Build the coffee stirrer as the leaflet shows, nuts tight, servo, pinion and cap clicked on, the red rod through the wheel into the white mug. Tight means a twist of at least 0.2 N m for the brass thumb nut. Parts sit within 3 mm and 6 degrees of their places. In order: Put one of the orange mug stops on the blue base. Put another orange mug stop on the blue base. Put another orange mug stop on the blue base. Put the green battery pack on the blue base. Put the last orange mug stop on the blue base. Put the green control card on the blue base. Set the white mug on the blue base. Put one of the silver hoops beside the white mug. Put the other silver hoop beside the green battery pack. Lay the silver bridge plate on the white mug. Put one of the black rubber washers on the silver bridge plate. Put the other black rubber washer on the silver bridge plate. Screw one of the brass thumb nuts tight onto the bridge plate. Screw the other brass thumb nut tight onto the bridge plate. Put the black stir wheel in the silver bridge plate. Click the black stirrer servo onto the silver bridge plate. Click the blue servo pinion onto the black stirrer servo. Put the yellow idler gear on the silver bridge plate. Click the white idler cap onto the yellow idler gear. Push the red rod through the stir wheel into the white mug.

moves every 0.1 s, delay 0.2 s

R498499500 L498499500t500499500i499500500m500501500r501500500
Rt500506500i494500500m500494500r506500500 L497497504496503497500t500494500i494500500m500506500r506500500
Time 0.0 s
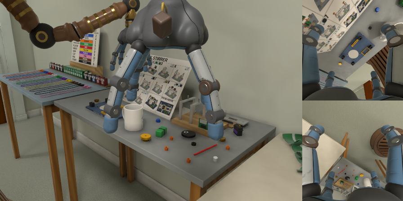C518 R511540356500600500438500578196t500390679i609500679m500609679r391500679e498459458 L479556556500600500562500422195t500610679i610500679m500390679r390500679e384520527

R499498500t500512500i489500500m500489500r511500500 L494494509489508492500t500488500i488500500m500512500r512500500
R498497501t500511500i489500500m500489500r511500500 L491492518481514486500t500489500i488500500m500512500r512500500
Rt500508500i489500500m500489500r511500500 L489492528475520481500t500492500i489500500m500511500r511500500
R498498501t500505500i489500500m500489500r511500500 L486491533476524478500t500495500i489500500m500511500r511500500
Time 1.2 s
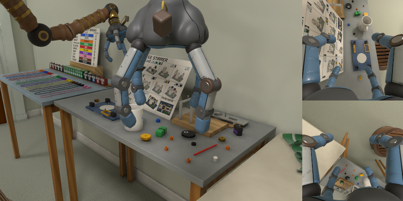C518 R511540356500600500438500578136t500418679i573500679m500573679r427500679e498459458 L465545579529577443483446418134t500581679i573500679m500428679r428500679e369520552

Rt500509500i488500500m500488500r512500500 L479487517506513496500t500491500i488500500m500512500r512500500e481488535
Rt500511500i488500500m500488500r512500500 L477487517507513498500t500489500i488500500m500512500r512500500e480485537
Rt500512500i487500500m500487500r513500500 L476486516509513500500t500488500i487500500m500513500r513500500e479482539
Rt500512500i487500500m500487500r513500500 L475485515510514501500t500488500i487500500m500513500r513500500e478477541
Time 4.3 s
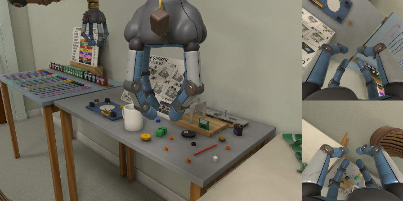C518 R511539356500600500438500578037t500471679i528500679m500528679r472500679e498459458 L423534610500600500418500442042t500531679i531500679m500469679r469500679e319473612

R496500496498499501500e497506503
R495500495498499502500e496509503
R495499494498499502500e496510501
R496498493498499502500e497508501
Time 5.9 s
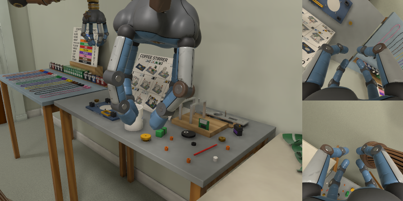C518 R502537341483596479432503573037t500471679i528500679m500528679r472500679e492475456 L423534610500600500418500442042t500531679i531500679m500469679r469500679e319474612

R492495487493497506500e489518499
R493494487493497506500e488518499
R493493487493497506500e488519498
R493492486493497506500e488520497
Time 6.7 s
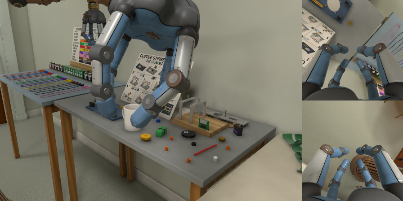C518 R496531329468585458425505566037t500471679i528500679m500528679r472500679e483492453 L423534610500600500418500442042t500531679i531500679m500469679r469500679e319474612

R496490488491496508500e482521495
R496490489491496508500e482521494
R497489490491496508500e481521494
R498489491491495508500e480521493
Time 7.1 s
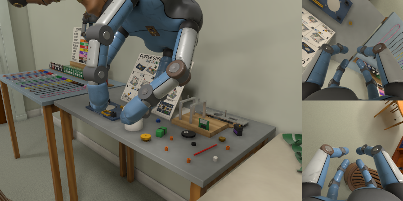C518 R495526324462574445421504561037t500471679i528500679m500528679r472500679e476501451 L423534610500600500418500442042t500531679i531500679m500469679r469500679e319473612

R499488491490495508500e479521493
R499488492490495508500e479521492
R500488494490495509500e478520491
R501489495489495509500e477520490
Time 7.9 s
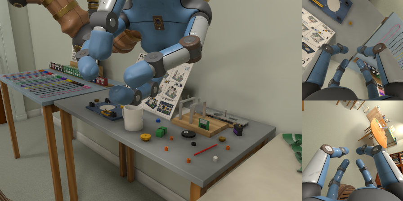C518 R496515317457542420412499548037t500471679i528500679m500528679r472500679e457519442 L423534610500600500418500442042t500531679i531500679m500469679r469500679e319474612

R505491502489494509500e474516487
R505492503489493509500e472515486
R506492505488493510500e472515485 L499499499
R507491506487493509500e473513484
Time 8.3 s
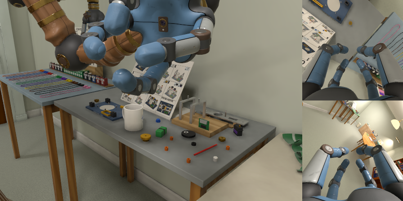C518 R498510318460522411408494540037t500471679i528500679m500528679r472500679e446526436 L423534610500600500418500442042t500531679i531500679m500469679r469500679e319474612

R509491508486493508500e473512483
R511488511483492507500e473511481
R514484516480491506500e473510481
R516483521478489504500e474508482
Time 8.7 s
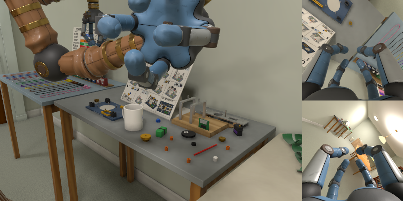C518 R503505321469498405405489531037t500471679i528500679m500528679r472500679e433533429 L423534610500600500418500442042t500531679i531500679m500469679r469500679e319473612

R517486526478488503500e474507483
R517490531478487503500e474505484
R516495534480485503500e473504486
R515498534482485505500
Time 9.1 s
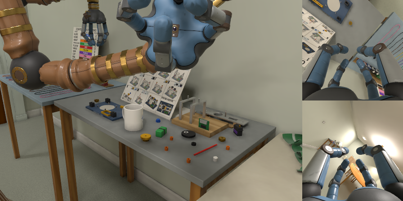C518 R511497332487465407402492517037t500471679i528500679m500528679r472500679e421537420 L423534610500600500418500442042t500531679i531500679m500469679r469500679e319474612

R513500530484486508500
R511501523487488510500
R510501517490490512500e477502495
R509503514492492513500e478501500
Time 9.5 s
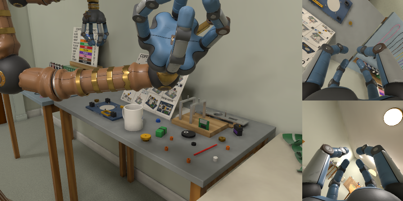C518 R518496348511443419401485498037t500471679i528500679m500528679r472500679e408538414 L423534610500600500418500442042t500531679i531500679m500469679r469500679e319473612

R510505517492491515500e475500501
R509509521492491515500e473500502
R506511520494492513500e477500504
R506512521495493513500e478499505
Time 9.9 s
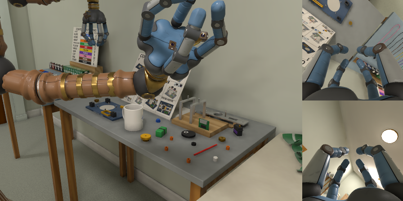C518 R523498355532438428407466488037t500471679i528500679m500528679r472500679e398539413 L423534610500600500418500442042t500531679i531500679m500469679r469500679e319473612

R505513523495493513500e479498507
R506516525496492513500e479498509
R508515528496491512500e480498511
R513513536498487511500e483497512
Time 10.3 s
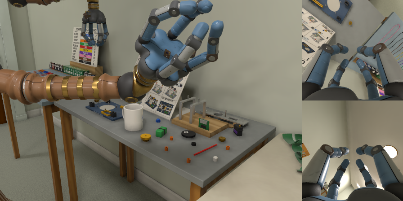C518 R527504366551441438417447482037t500471679i528500679m500528679r472500679e388538415 L423534610500600500418500442042t500531679i531500679m500469679r469500679e319473612

R520508543502481509500e486497512
R525501546505477507500e492498510
R527497545507476505500e496499507
R525495544508476505500e499500505
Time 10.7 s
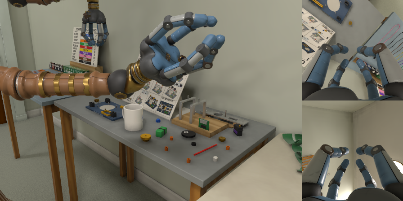C518 R535509384572450453432436465037t500471679i528500679m500528679r472500679e380537420 L423534610500600500418500442042t500531679i531500679m500469679r469500679e319473612

R522495544509477505500e500500504
R518496545510478506500e500500503
R515497544510478507500e500500503
R511498543509479508500e500500503
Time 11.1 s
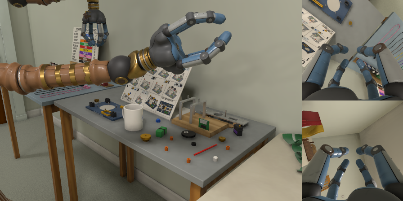C518 R546508406588461475454438437037t500472679i528500679m500528679r472500679e379537423 L423534610500600500418500442042t500531679i531500679m500469679r469500679e319474612

R508499541509481509500
R506501539509483510500
R503502537508484511500
R501503534505485512500e503500500
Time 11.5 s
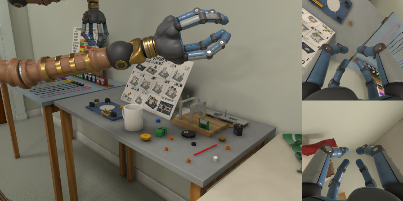C518 R551508427597475498483444419037t500472679i528500679m500528679r472500679e379537425 L423534610500600500418500442042t500531679i531500679m500469679r469500679e319473612

R500505529501487512500e505501496
R499507523497489511500e506502496
R498508517493491511500e508502495
R499509512489492510500
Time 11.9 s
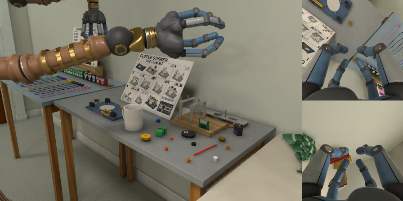C518 R551511442598492517510448415037t500472679i528500679m500528679r472500679e379537426 L423534610500600500418500442042t500531679i531500679m500469679r469500679e319473612

R499511507485493509500
R498511504483493509500
R496511500483493509500
R495512498484494509500
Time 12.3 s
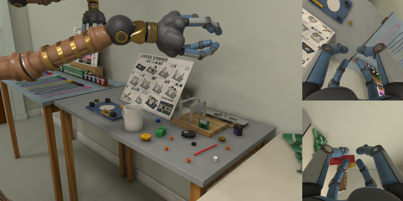C518 R550516448596510527527435429037t500472679i528500679m500528679r472500679e382537424 L423534610500600500418500442042t500531679i531500679m500469679r469500679e319473612

R495511496484495508500
R494511495485495508500
R493510494485495508500e513501492
R492509493486495508500e513501491
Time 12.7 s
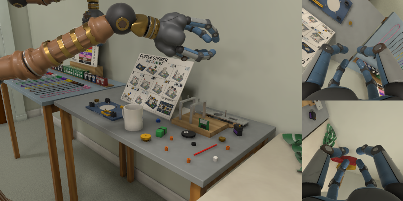C518 R548522448591529530541424450037t500472679i528500679m500528679r472500679e386538422 L423534610500600500418500442042t500531679i531500679m500469679r469500679e319473612

R492509492487495508500
R491508490487496508500
R490507489488496508500
R490506489489497508500
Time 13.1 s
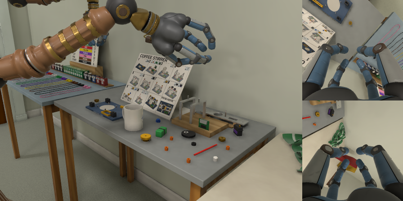C518 R544527445584546529553420471037t500472679i528500679m500528679r472500679e389538419 L423534610500600500418500442042t500531679i531500679m500469679r469500679e319473612

R490506489489497508500
R489505489489497508500
R489504489491497508500
R489503488491497507500
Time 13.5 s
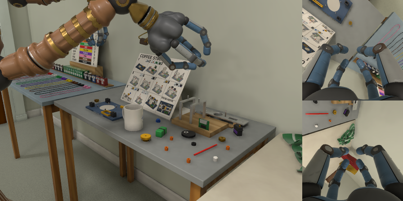C518 R539531441577559523563423488037t500472679i528500679m500528679r472500679e393539418 L423534610500600500418500442042t500531679i531500679m500469679r469500679e319473612

R489503489492497507500
R488503489492498507500
R489502489493498507500
R489501490494498506500
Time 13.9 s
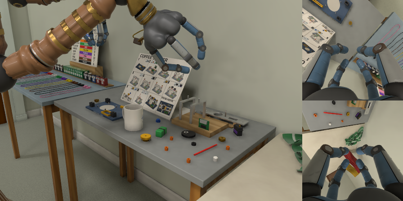C518 R534533436569570518571429501037t500472679i528500679m500528679r472500679e396539418 L423534610500600500418500442042t500531679i531500679m500469679r469500679e319473612

R489501491494498506500
R489501491494498506500
R490500491495499506500
R490500492496499505500
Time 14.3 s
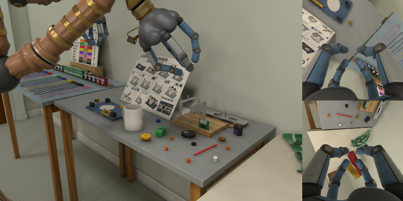C518 R529533432562577513576436510037t500472679i528500679m500528679r472500679e399539417 L423534610500600500418500442042t500531679i531500679m500469679r469500679e319473612

R491500493496499505500
R491499493496499504500
R492499493496499504500
R492500494497499504500
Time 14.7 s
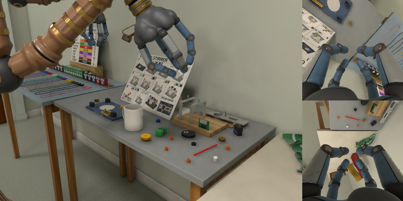C518 R524534429557582508581443516037t500472679i528500679m500528679r472500679e401539417 L423534610500600500418500442042t500531679i531500679m500469679r469500679e319473612

R493500495498499504500
R494499495498499503500
R494499495498500503500
R495500496498500502500
